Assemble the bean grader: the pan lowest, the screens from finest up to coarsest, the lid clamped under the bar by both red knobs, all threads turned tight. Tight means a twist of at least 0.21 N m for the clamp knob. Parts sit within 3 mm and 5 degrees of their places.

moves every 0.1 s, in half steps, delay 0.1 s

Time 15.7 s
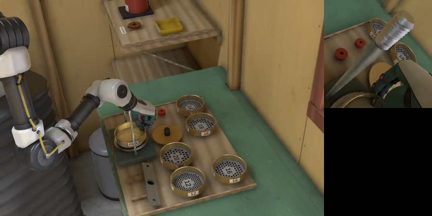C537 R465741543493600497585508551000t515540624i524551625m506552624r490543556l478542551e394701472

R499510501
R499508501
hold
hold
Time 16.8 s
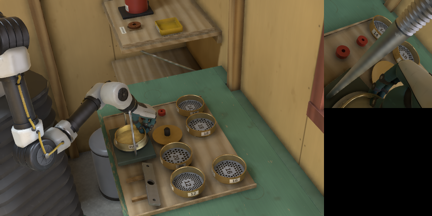C537 R464744543493600497585508551000t515538624i524552626m506553625r490543556l478542551e393702473

R500474503t500500499i500502500m500502500
R500456503500502500500t500494500i500508500m500506500r500499502l500499501
R499440501500510500500t500492500m500507501r500498504l500498504
R501434499499518499500t500494501r500499503l501497504
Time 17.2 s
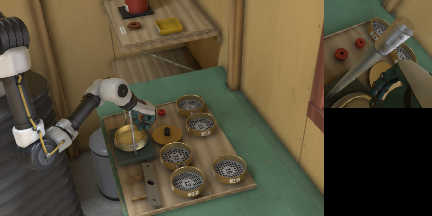C537 R464739543493600497586508551004t515536624i524555625m506556624r490543556l478542551e394701473

R509448483499526499500t500499500i500503500r500499506l501499505
R517468468499530499500m500501500
R525480456499534499500r500500504l501500503
R527484449499536499500r500500502l500500502
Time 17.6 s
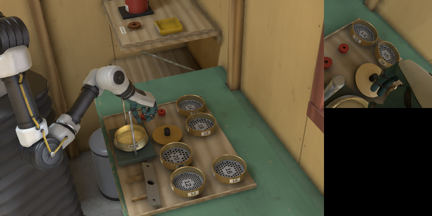C537 R467728539493600498594507534015t515531624i524562625m506561626r490541563l478539557e398701472

R527484449499536499500r500500502l500500502
R527484452499534499500
R527484452499534499500
R527484452499534499500r500499501
